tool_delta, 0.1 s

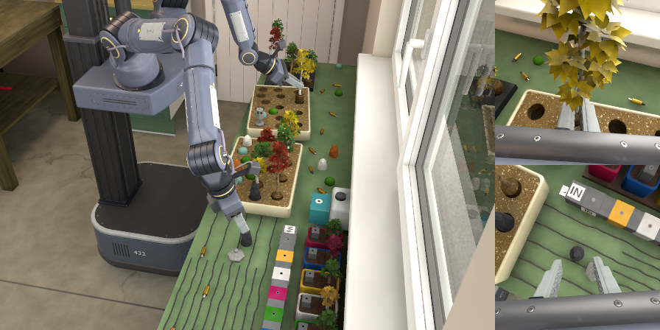R -13 829 875, 33 94 11, 32 0 -95, 43. L 190 803 1552, 82 57 7, 6 3 -100, 7. Base. Camera 917, 0 60 80, 100 -1 0

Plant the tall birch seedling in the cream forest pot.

R500500500 L490501506500500500499
